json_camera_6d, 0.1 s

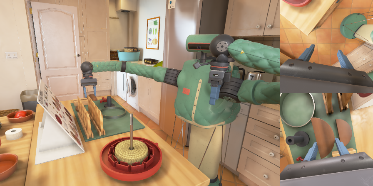R -361 18 1256, 14 99 -3, -89 11 -44, 56. L 305 24 705, -2 96 28, 53 -23 82, 76. Base. Camera 476, 2 -96 -28
{"right": {"position": [-0.361, 0.018, 1.256], "rotation": [0.434, -0.083, -0.897, -0.891, 0.111, -0.441], "gripper": 0.056}, "left": {"position": [0.305, 0.024, 0.705], "rotation": [-0.849, -0.163, 0.503, 0.528, -0.226, 0.818], "gripper": 0.076}, "base": [0.000, 0.000, 0.000]}

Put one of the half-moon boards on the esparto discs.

{"right": {"position": [-0.355, -0.030, 1.230], "rotation": [0.437, -0.084, -0.895, -0.889, 0.114, -0.444], "gripper": 0.053}, "left": {"position": [0.305, 0.024, 0.705], "rotation": [-0.849, -0.164, 0.503, 0.528, -0.227, 0.818], "gripper": 0.076}, "base": [0.000, 0.000, 0.000]}
